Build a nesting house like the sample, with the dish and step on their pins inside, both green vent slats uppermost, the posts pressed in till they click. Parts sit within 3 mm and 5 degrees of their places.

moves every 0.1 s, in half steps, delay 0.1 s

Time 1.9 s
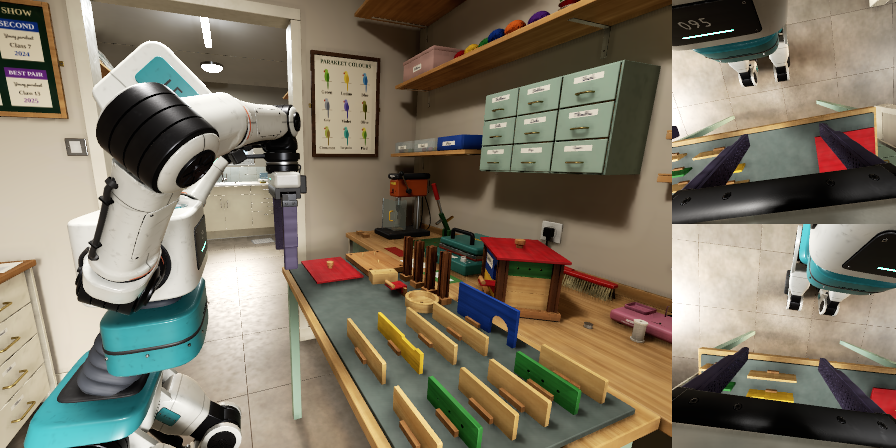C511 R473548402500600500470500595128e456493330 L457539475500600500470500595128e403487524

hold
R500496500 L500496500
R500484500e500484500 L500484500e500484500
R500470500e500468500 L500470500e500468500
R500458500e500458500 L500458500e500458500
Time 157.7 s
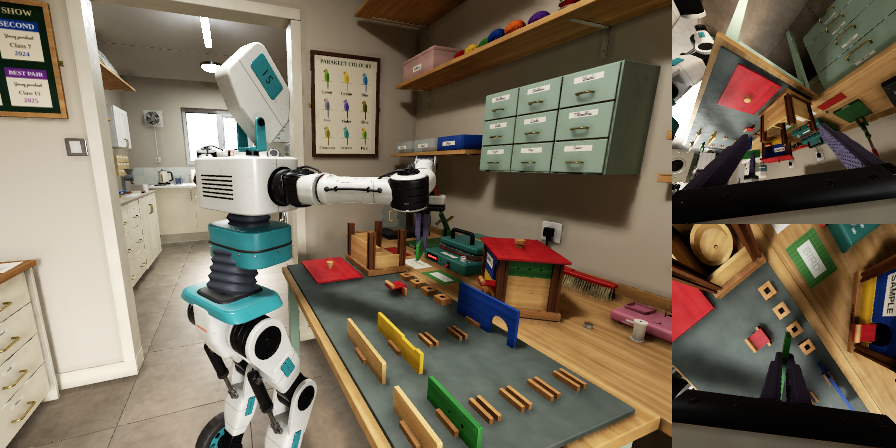C511 R569568493500600500589500455008e541515422 L469537605566568469542500591128e352492606

R464468624500526500500
R464468624502526499500
R464466624502526499500e525470609
R464468624502526499500
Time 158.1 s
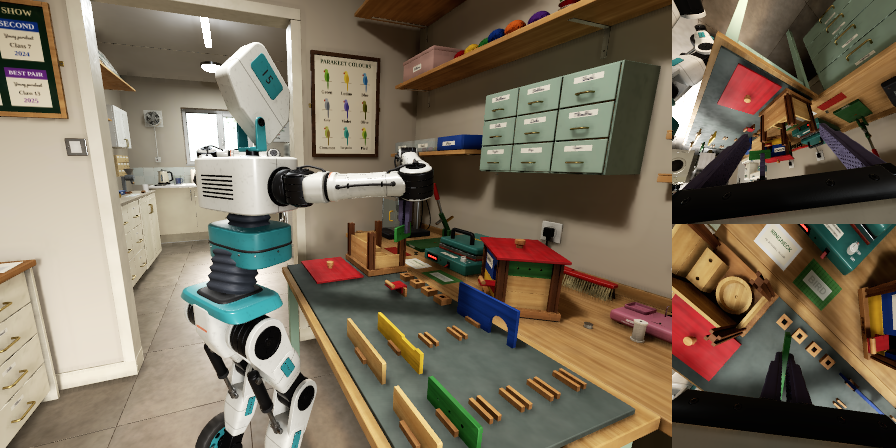C511 R560561520500600500579500439008e550511444 L469537605566568469542500591128e352492606

R465470623502526499500
R464474624503526501500
R464480624502526499500
R464490624502526499500
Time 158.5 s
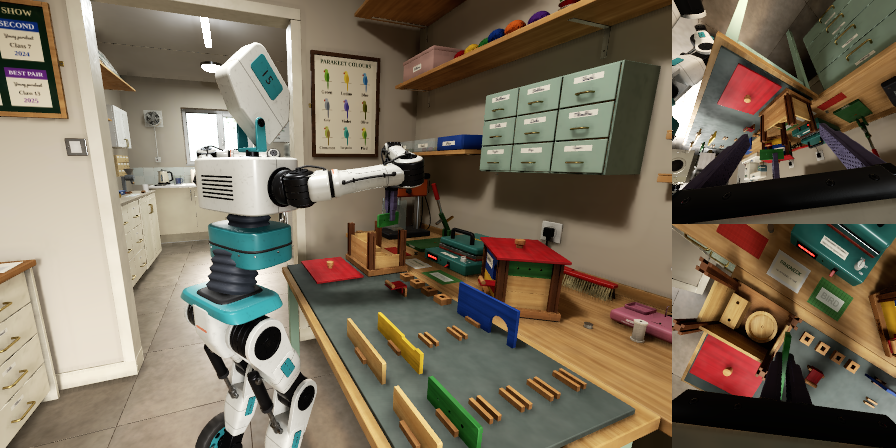C511 R553554547499600500565500424008e552505470 L469537605566568469542500591128e352493606

R465496623502526499500
R465500623502526499500
R466502624502526499500
R466502624503526498500
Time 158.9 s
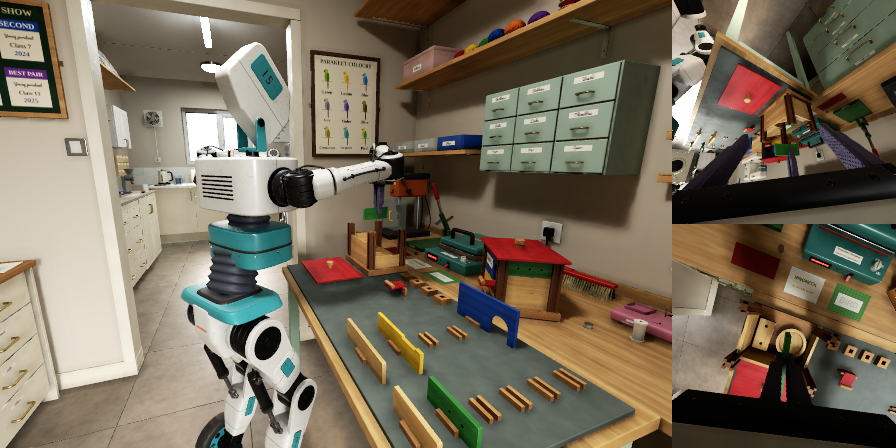C511 R544554573499600499549500413008e544502497 L469537605566568469542500591128e352493606

R470506611502524496500
R476510589501518497500
R487520556502512499500
R496530525
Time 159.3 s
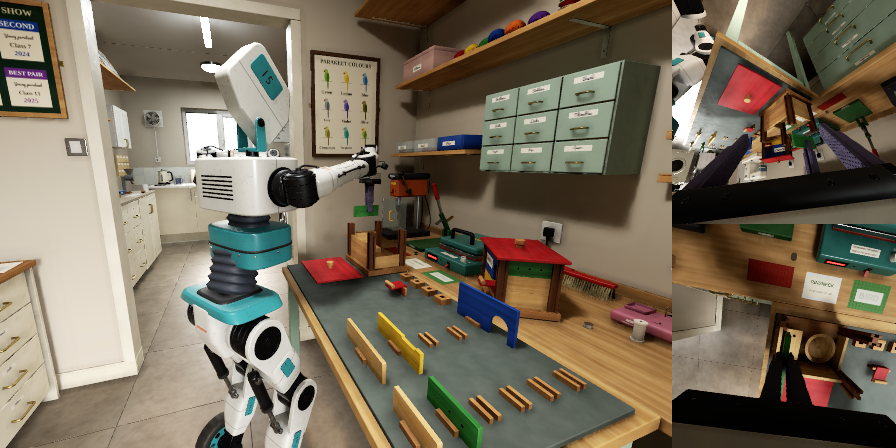C511 R537555595499600499535499406008e524501522 L469537605566568469542500591128e352493606

R504528507
R504512500502500499500
R502502499
hold
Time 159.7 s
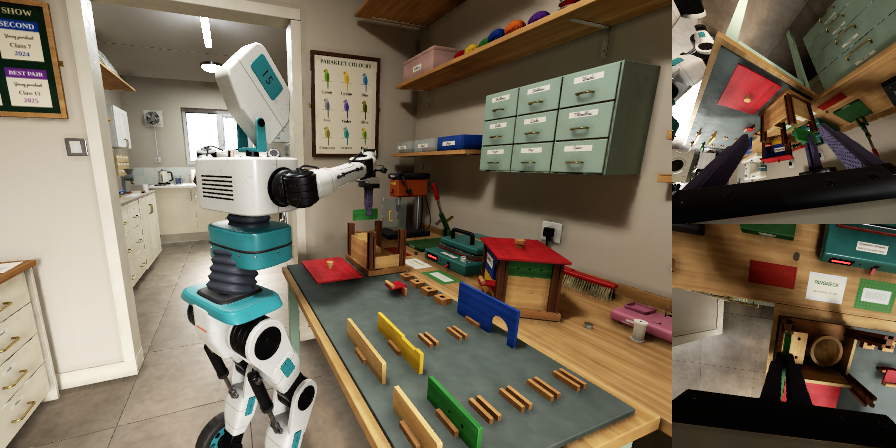C511 R537559597500600500533500406008e522504524 L469537605566568469542500591128e352493606

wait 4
R500502500
R500506500
R500508500
R502510499
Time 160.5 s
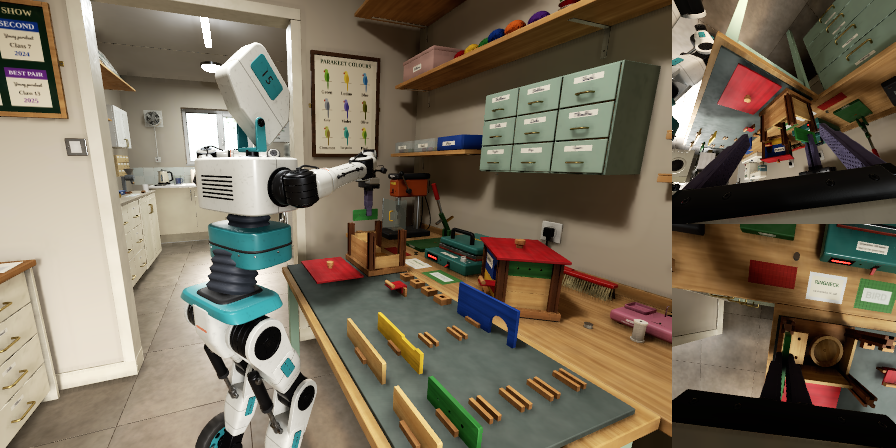C511 R537560597500600500533500406008e523504524 L469537605566568469542500591128e352493606

R500512500
R500512500
R500510500
R501510502
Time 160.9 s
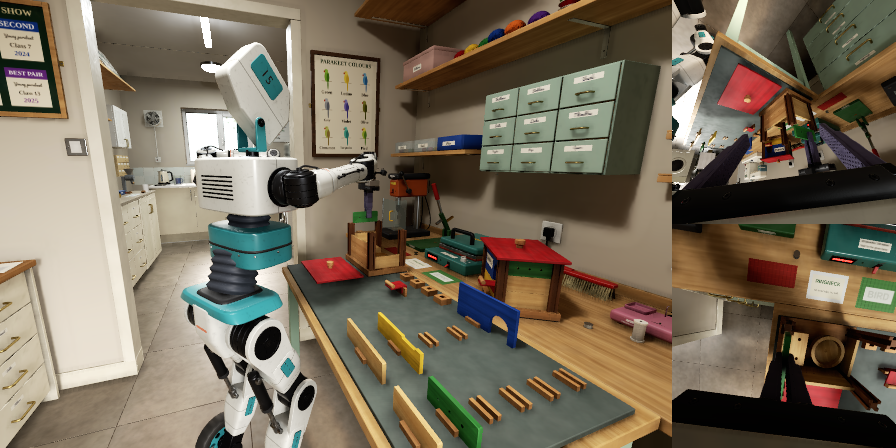C511 R537562597500600500533500406008e523505524 L469537605566568469542500591128e352493606

R501512502
R500512500
hold
hold
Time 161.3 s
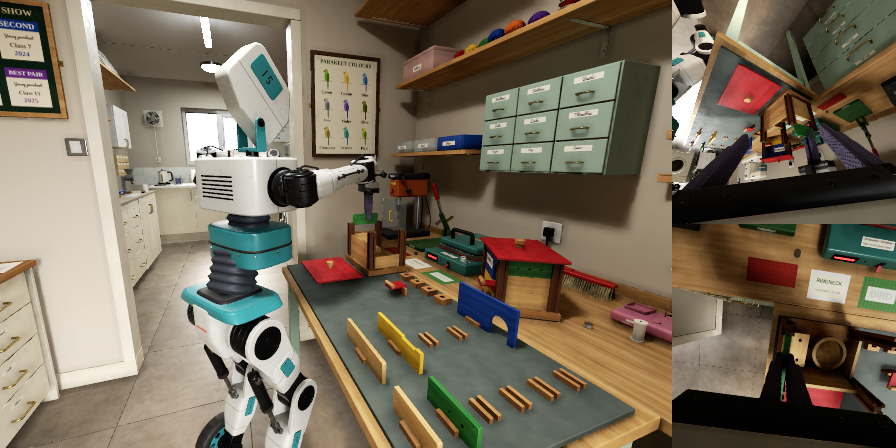C511 R537565597500600500533500406008e524506523 L469537605566568469542500591128e352493606

hold
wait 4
R500532500
R500560500
R501556502
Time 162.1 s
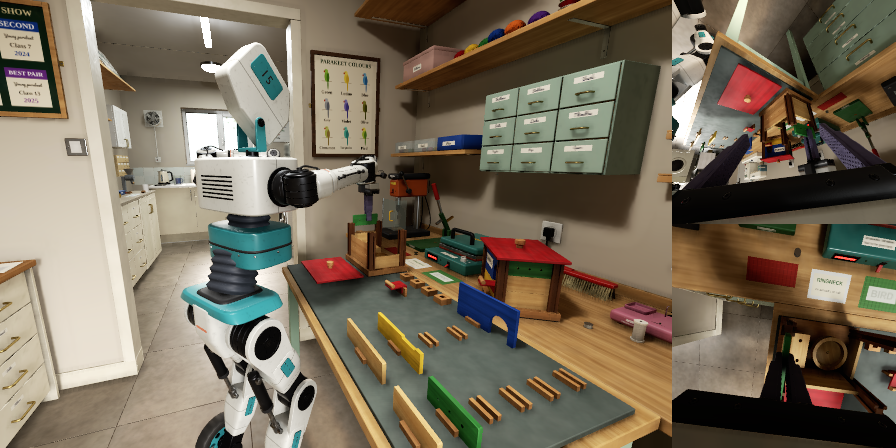C511 R537567597500600500533500406008e524508523 L469537605566568469542500591128e352493606

R501530502
R500512500
hold
hold
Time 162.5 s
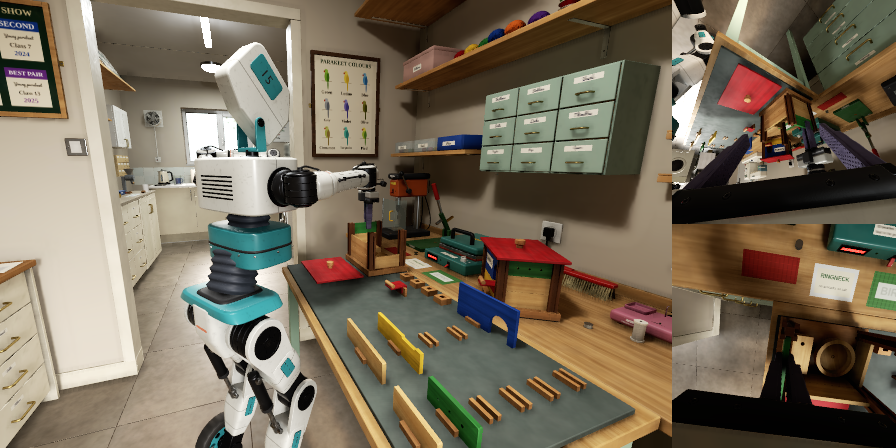C511 R537575597500600500533500406008e525512523 L469537605566568469542500591128e352493606

R500500500
hold
hold
hold
R500502500500500500514
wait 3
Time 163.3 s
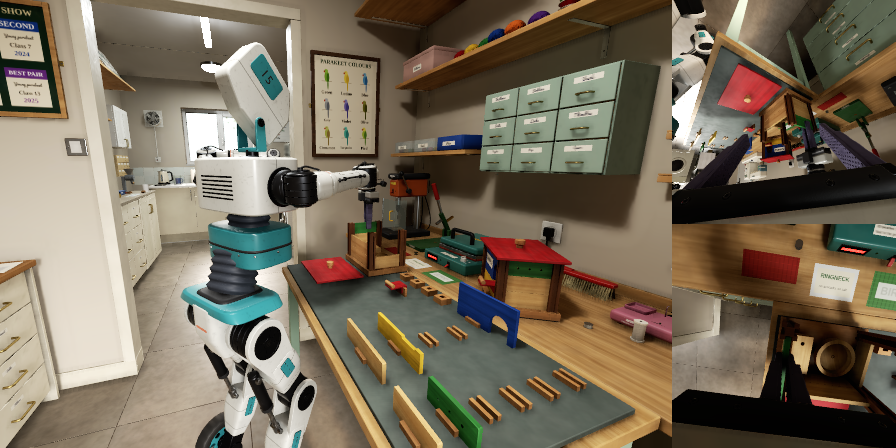C511 R537575597500600500533500406008e525512523 L469537605566568469542500591128e352493606

hold
hold
R500488500
R500464500
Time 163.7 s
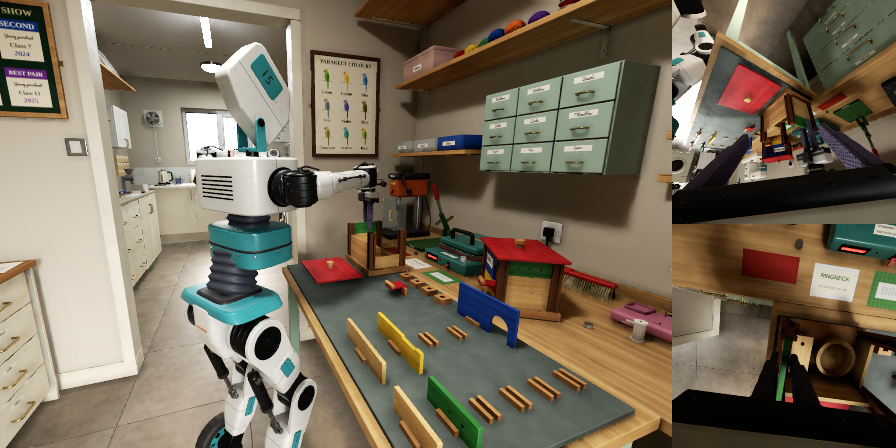C511 R537575597500600500533500406022e525512523 L469537605566568469542500591128e352493606

R500442500
R500432500
R500438500
R500458500
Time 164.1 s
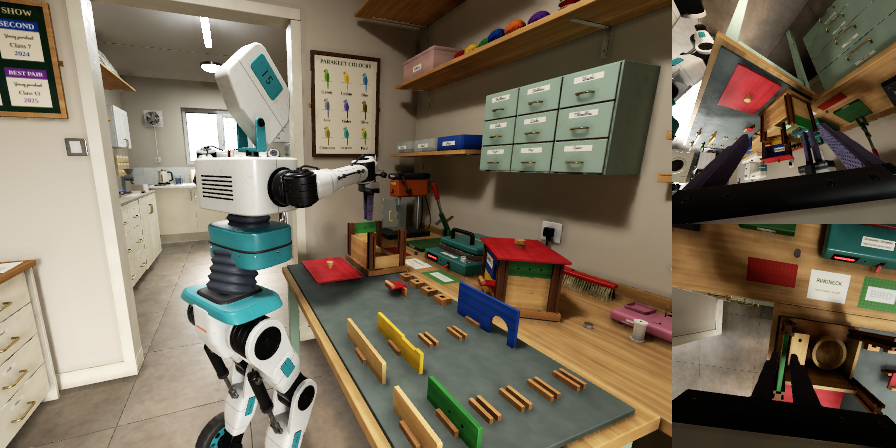C511 R538563597500600501533500406022e524506523 L469537605566568469542500591128e352493606

R500480500
R500494500
R500498500
hold
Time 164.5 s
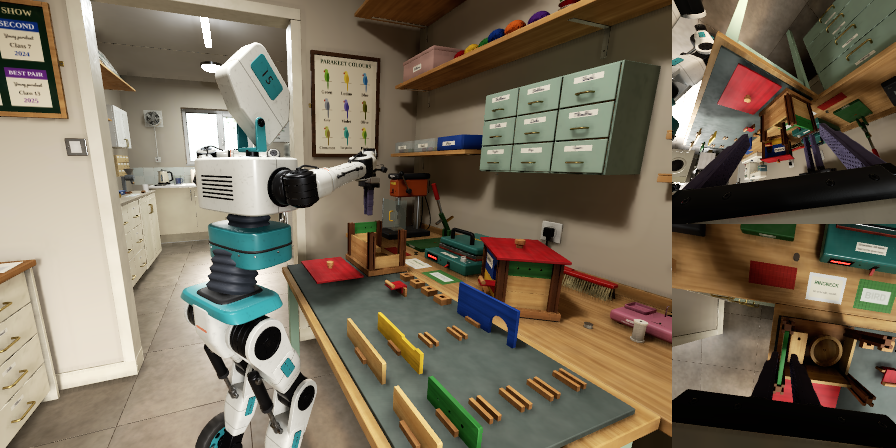C511 R538558597500600500533500406022e522503524 L469537605566568469542500591128e352493606

hold
B500500497
B498500485
B496500467
R502500496 L503500498 B495500452
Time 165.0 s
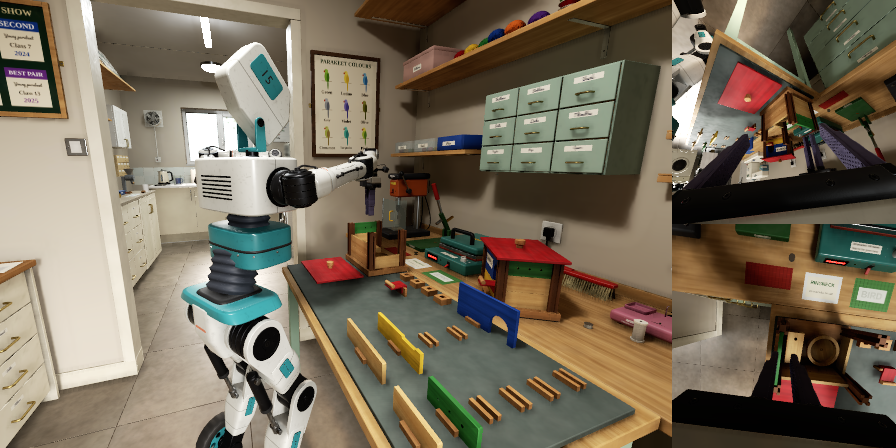C511 R540559593500600500530500405022e522503522 L472537603565568467545500589128e354493607

R504500495 B495500446
L502500499 B495500450
B496500463
R497500502 B498500482
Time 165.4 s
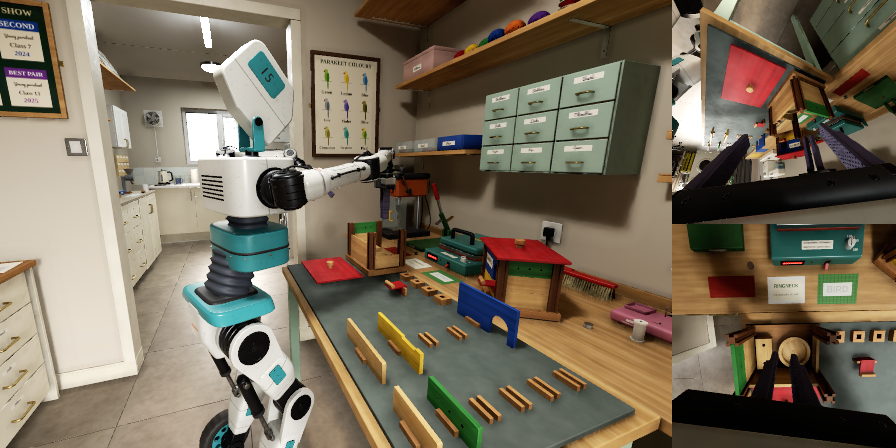C511 R554559571500600500515500401022e525503504 L488537592559568457558500581128e371493614

hold
R498500504 L498500504
hold
hold
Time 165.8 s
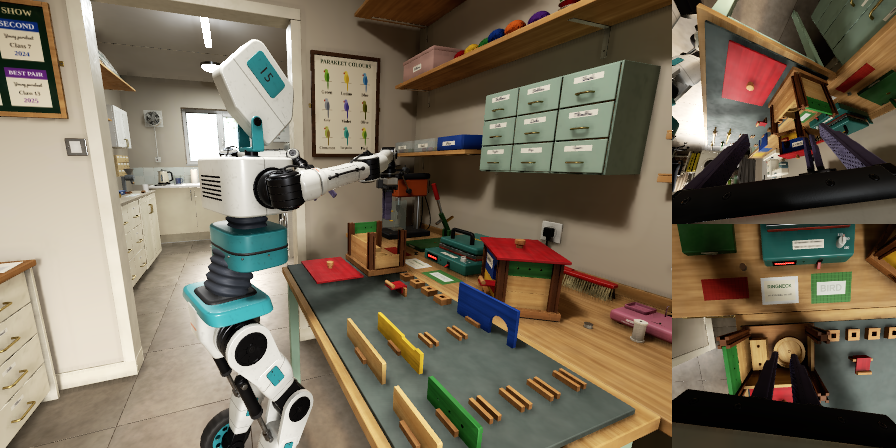C511 R554559570500600500514500401022e525503501 L489537591559568456559500581128e374493615

hold
hold
R497500479499506498500
R496500454501512497500
R495506429501518497500
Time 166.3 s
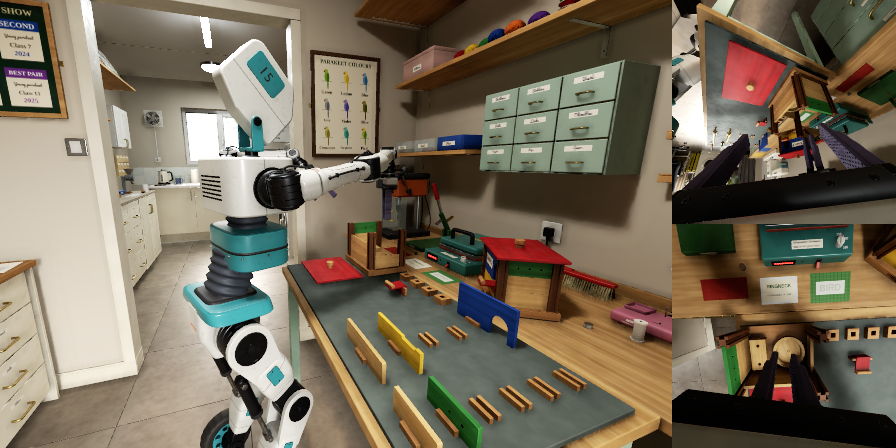C511 R554558568501600500512500401022e527503499 L489537591559568456559500581128e374493615

R492512412501522497500
R489516399500526496500
R486520383500530496500
R487526371497534495500
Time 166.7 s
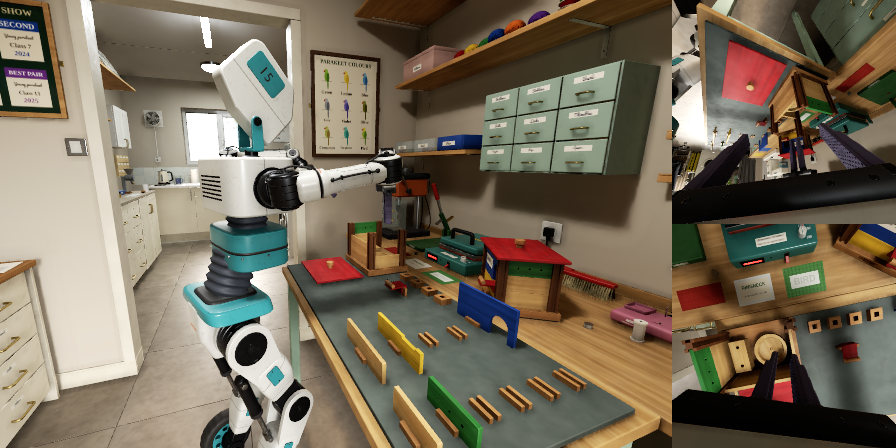C511 R552561550505600501496501400022e539504476 L489537591559568456559500580128e374493615

R486528366497534495500
R485530365497534495500
R485530365495534496500
R485528365495534496500
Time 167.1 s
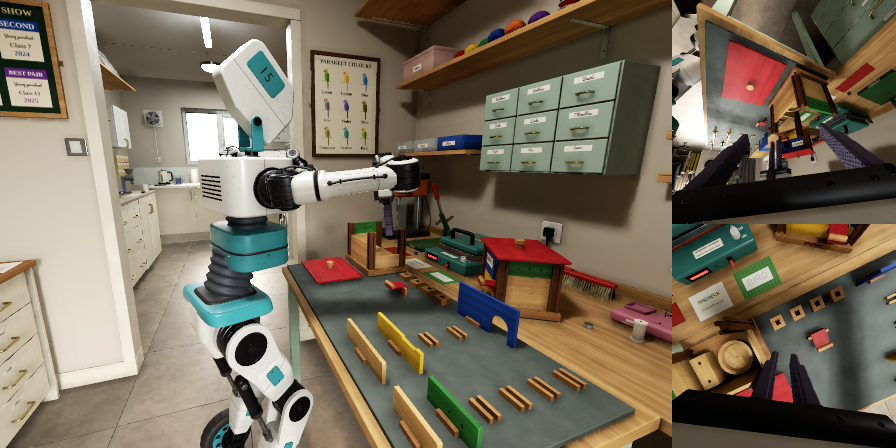C511 R550566522510599499472502404022e544507448 L489537591559568456559500580128e374493615

R485528365495534496500
R485528365495536496500
R485528365494536497500
R484528363492534495500
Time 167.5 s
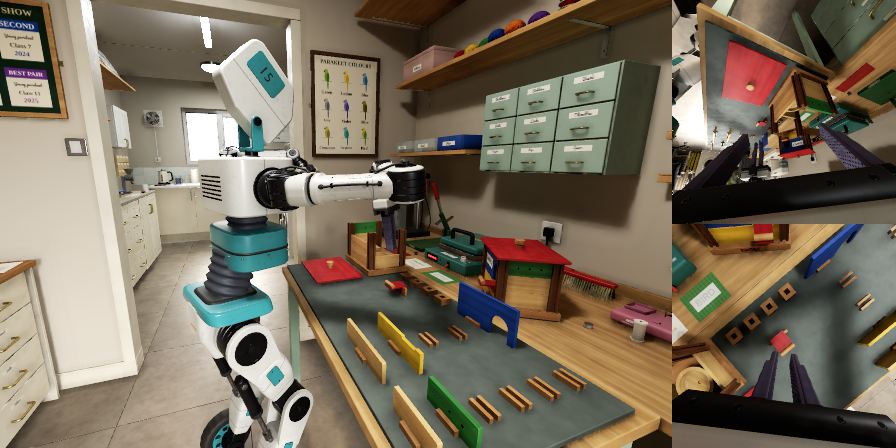C511 R547572493514599494448502414022e539512422 L489537591559568456559500580128e374493615

R484530363492534495500
R484530366494534497500
R484530366494534497500
R484530366492534495500
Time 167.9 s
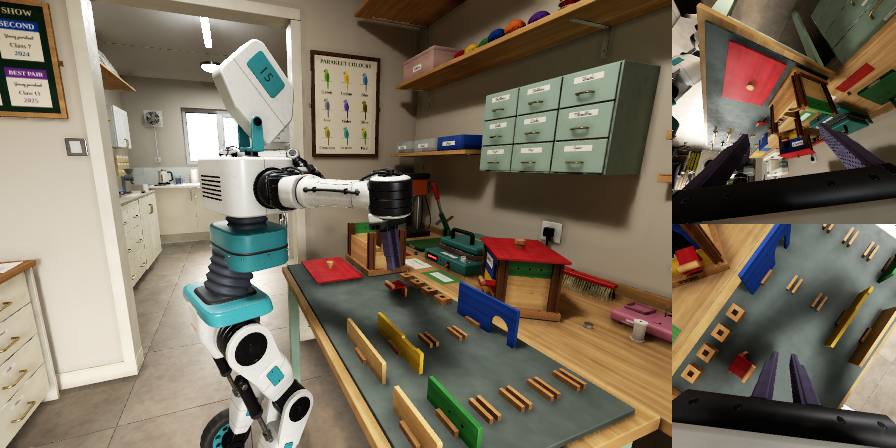C511 R543579464514598486428501430022e524516398 L489537591559568456559500580128e374493615

R484530366492534495500e392514422 Le500500500
R484532366492534498500e388512436
R483534368492534498500e390508451
R484538382492530498500e401498463
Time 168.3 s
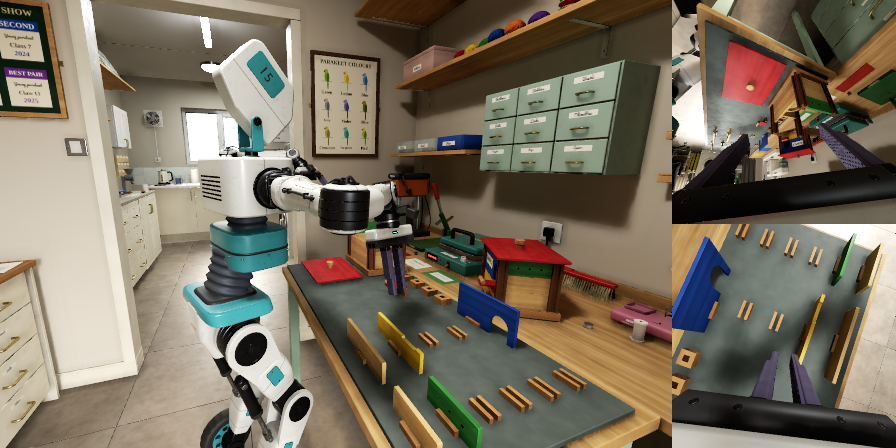C511 R540585434513597478413501451022e500518381 L489537591559568456559500580128e374493615

R489544414495522499500e431496478
R494540446496514498500
R497520476
R499504494
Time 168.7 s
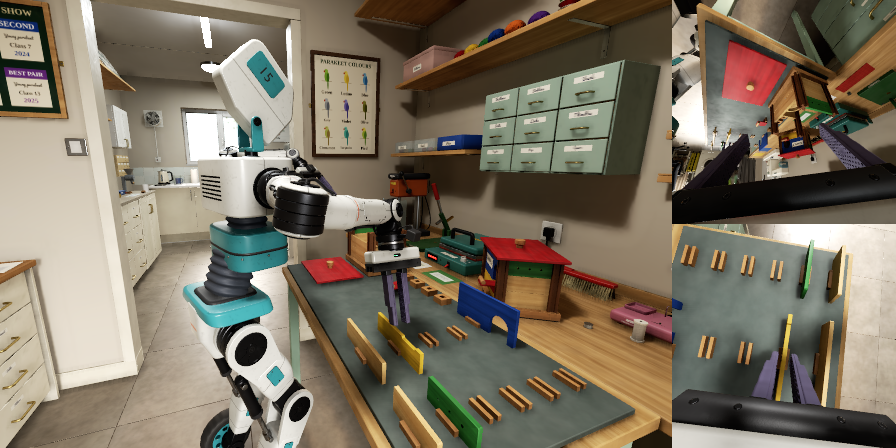C511 R537594415510596473406500467022e484518375 L489537591559568456559500580128e374493615

hold
hold
R501500502
hold
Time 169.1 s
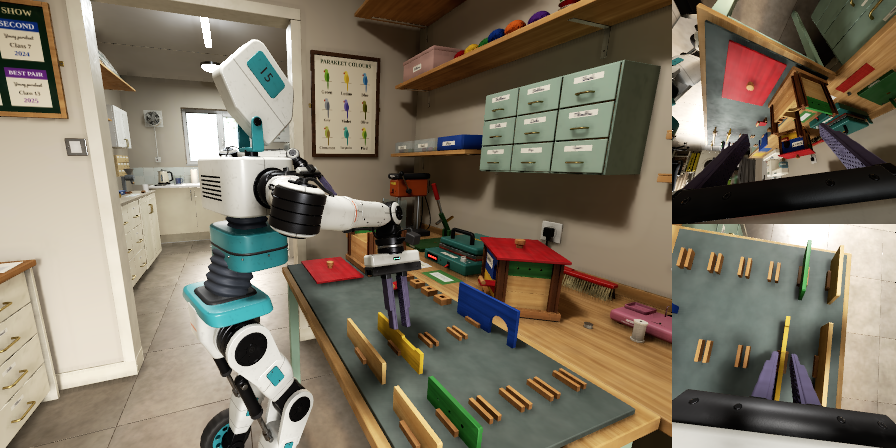C511 R537595414510596472406501467022e483518375 L489537591559568456559500580128e374493615

hold
R501512502
R504526502
R504542502
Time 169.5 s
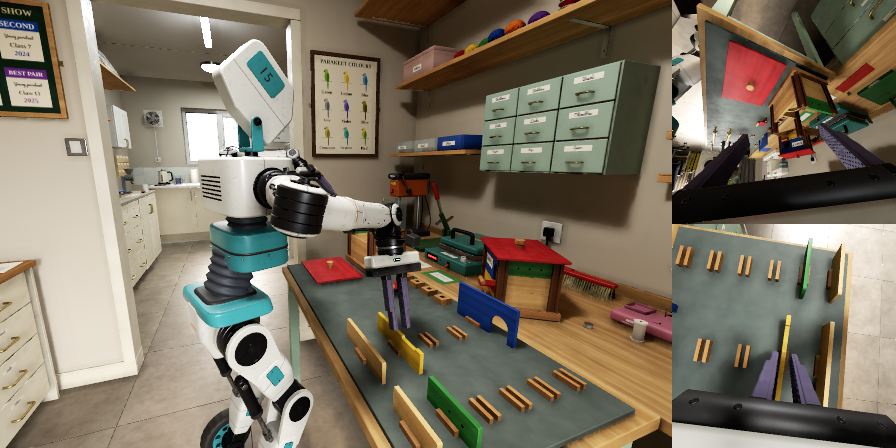C511 R537597414510596472406500467022e484518375 L489537591559568457559500580128e374493615

R501550502
R500538500
R500520500
R500508500
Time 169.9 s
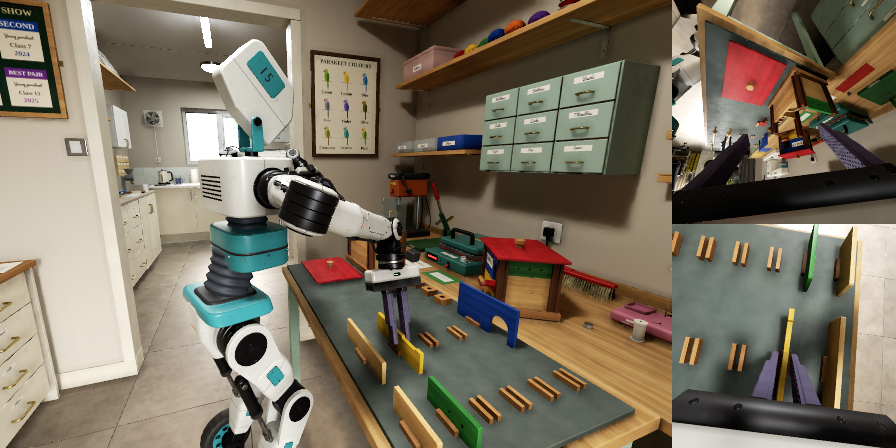C511 R538605414510596472406500467022e488517376 L489537591559568457559500580128e374493615

hold
hold
R500500500500500500478
hold
hold
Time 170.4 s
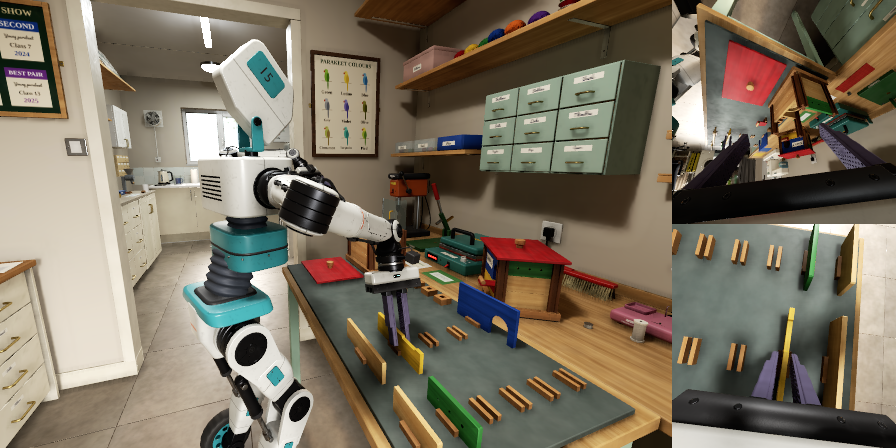C511 R538606414510596472406500467018e488517376 L489537591559568456559500580128e374493615

hold
R500496500
R500478500e490508499
R500456500
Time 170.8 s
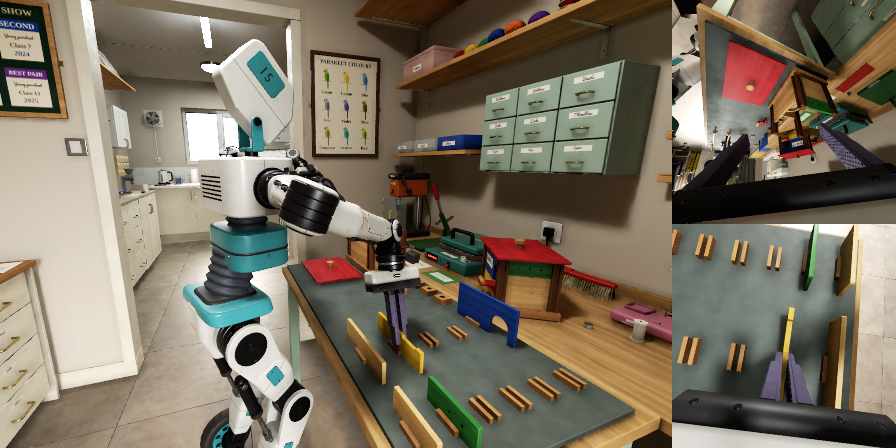C511 R537605414510596472406500467008e488517376 L489537591559568456559500580128e374493615

R502422503500498500500
R502398511498494501500
R506404538498478501500e519508505
R513424569498462501500
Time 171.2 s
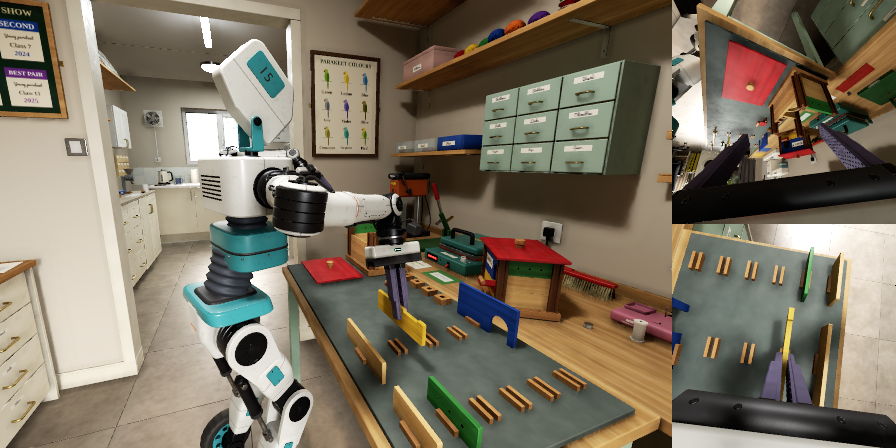C511 R538587416511596473407501463008e484517375 L489537591559568456559500580128e374493615

R519440600498446501500
R523448621501434502500
R522452628501430502500
R521452629500430500500
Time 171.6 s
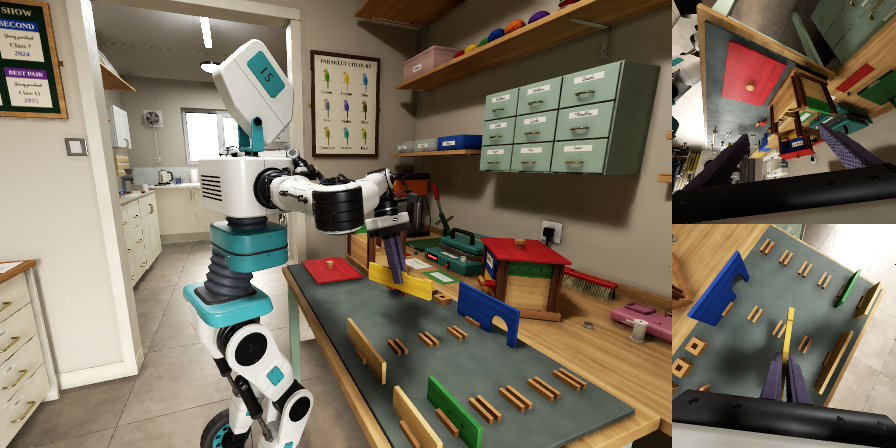C511 R542574439521596479431500428008e500518381 L489537591559568457559500581128e374493615

R521452629502430499500
R521452629503430501500
R521452629503430501500
R518452629502432499500e568476583
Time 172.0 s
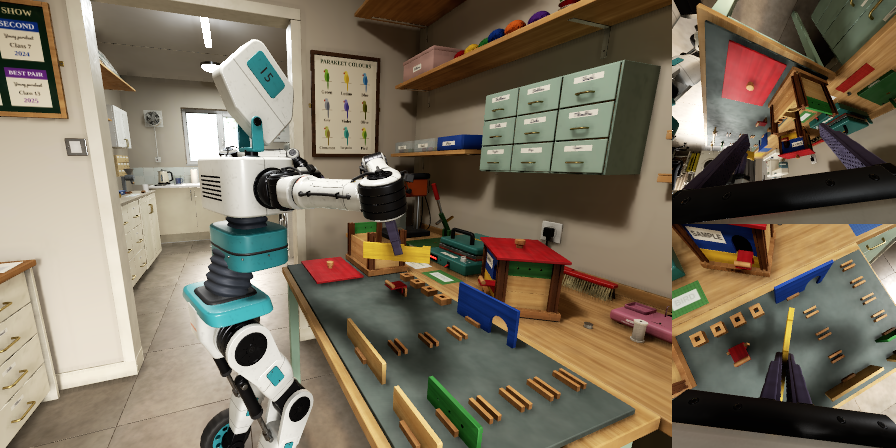C511 R546564467528596493477499403008e522515396 L489537591559568457559500581128e374493615

R518452629502432499500e558470582
R518452629502430499500
R516456630502430499500
R516462630502430499500
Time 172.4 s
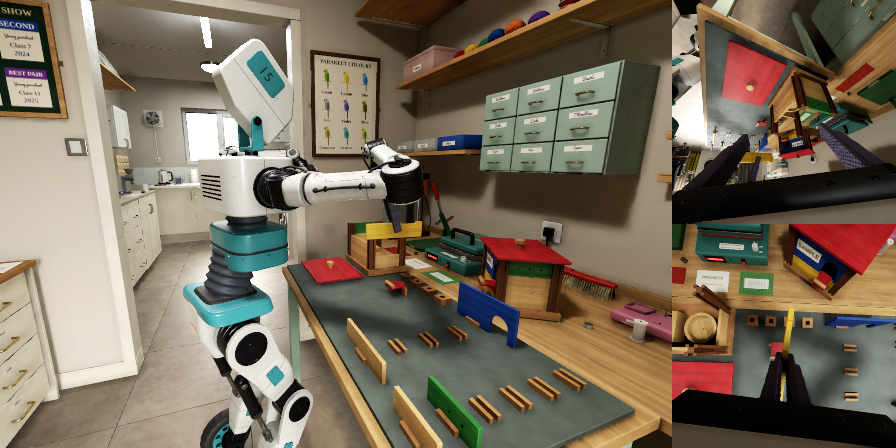C511 R550553495528596508529499404008e535509415 L489537591559568457559500581128e374493615

R517474632502428499500
R515486633502428499500
R515496633502428499500
R515500633502428499500e511496593
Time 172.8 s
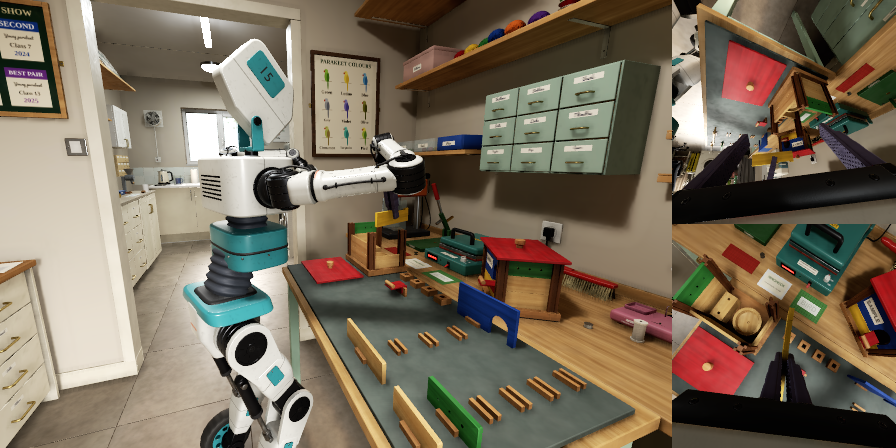C511 R553548524519596521575500433008e542506436 L489537591559568457559500581128e374493615

R516502630504428500500
R515500628504428500500
R514502622502432499500
R514504615502438499500
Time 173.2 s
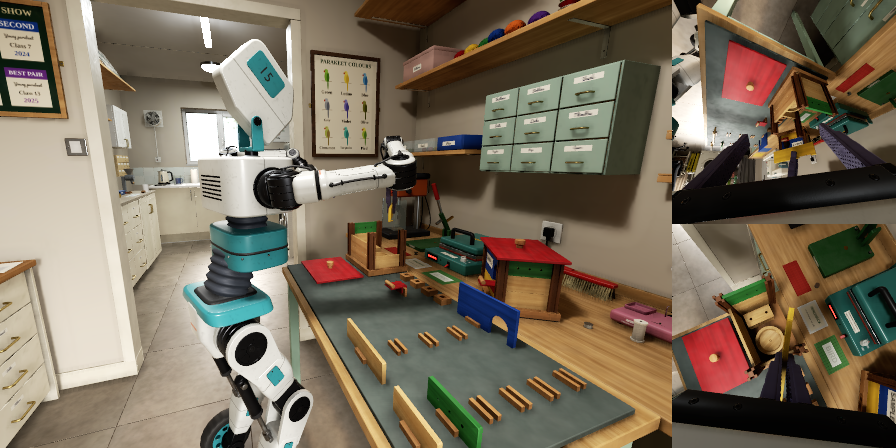C511 R555548552504596528598501482008e543506459 L489537591559568457559500581128e374493615

R512512600503446498500
R511524582503454498500
R513534569501460497500
R511542549501472497500
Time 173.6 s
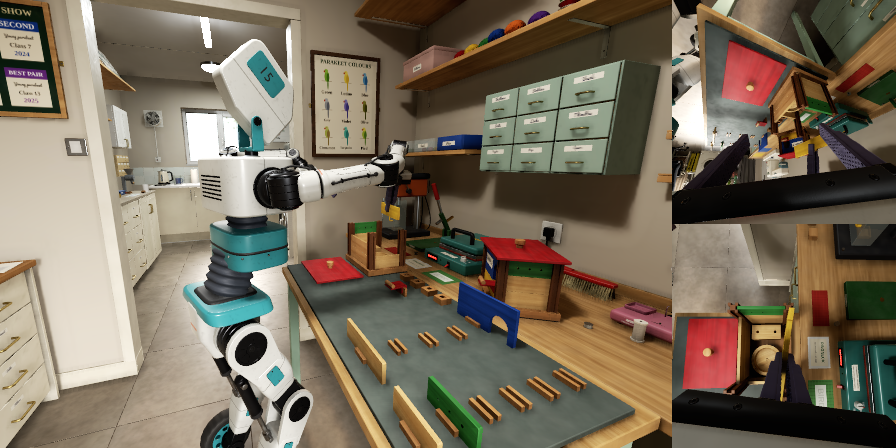C511 R557551573492596528597501522008e536505484 L489537591559568457559500581128e374493615

R506546529501484497500
R506534510
R505514501500498500500
hold
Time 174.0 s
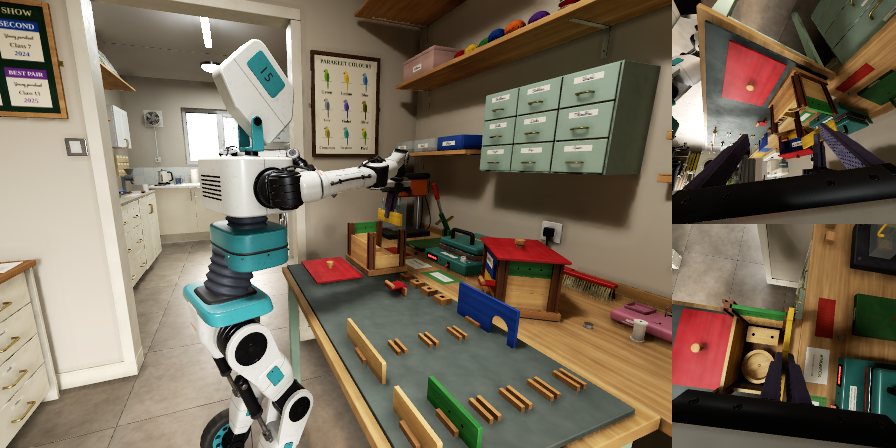C511 R558559579490596528594500533008e530508495 L489537591559568457559500580128e374493615

hold
hold
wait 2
R500502500
hold
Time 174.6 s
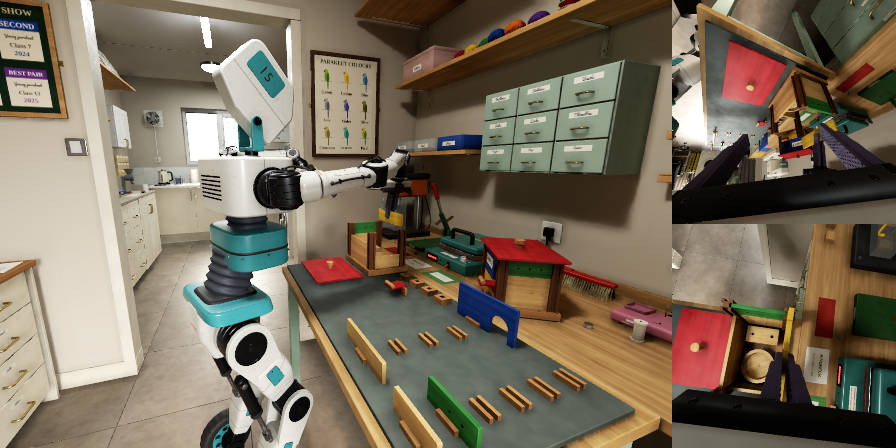C511 R558559579490596527594500533008e530508495 L489537591559568456559500580128e374493615

R500506500
R500508500
R500510500
R500510500
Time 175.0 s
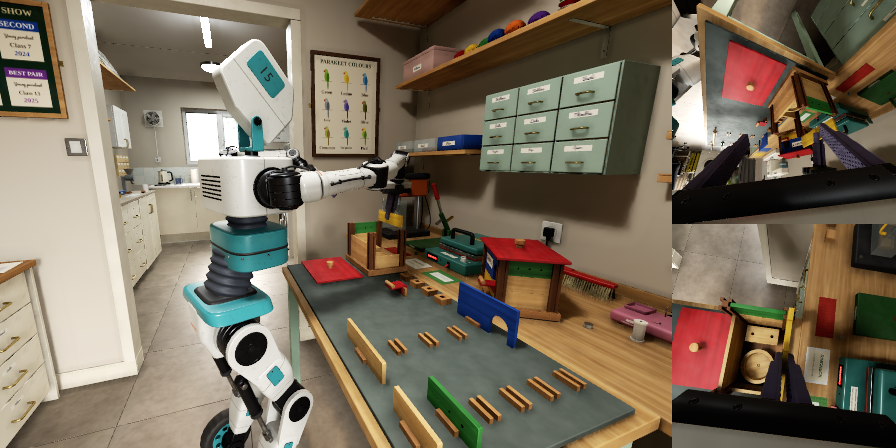C511 R558560579490596527594500533008e530509495 L489537591559568456559500581128e374493615

R500512500
R500512500
R500512500
R500510500
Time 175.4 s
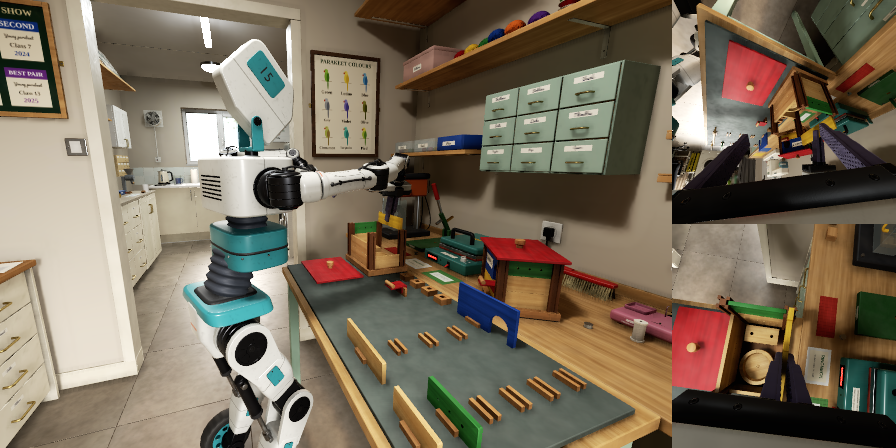C511 R558563579490596527594500533008e531510495 L489537591559568456559500581128e374493615

R500510500
hold
hold
hold
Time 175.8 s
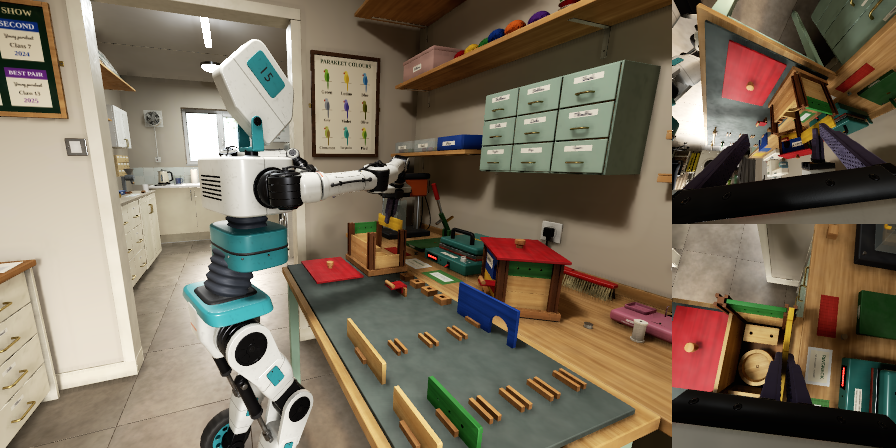C511 R558564579490596527594500533008e531511494 L489537591559568456559500580128e374493615

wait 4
R500542500
R500586500
R502606499
R500602500
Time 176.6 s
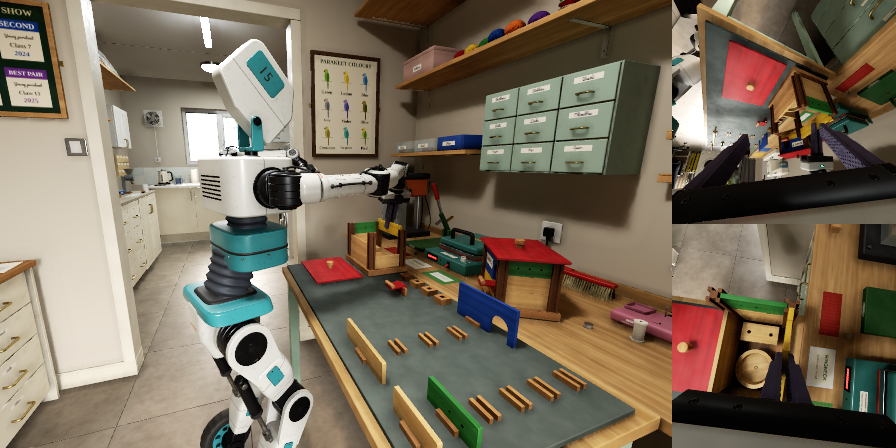C511 R558573579490596527594500533008e532516493 L489537591559568457559500580128e374493615

R500600500
R500594500
R500566500
R500534500
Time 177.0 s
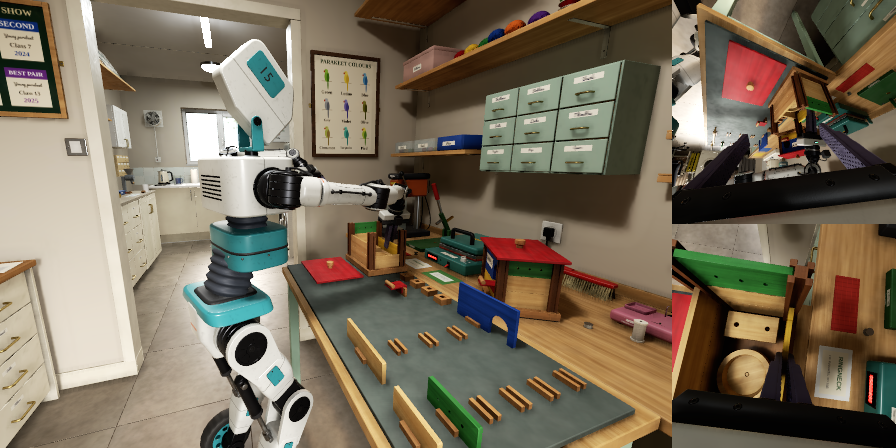C511 R558595579490596527594501533008e531527494 L489537591559568457559500581128e374493615

R500512500
hold
hold
R500502500500500500514
hold
